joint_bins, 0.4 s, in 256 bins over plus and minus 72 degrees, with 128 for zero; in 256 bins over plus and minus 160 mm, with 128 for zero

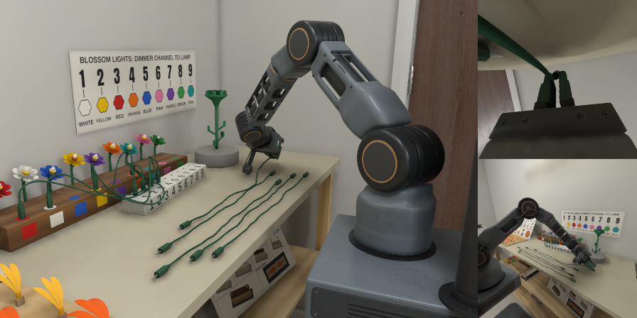R joints 36 44 93 -80 49 -54, 437 -444 49, -15 -81 -56, 98 -18 1, 10. Torso joints 391. Base. Camera 51 790 366, 37 -89 -25, -92 -38 0

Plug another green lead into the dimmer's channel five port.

118 129 103 195 153 103 0 128 128 128 128
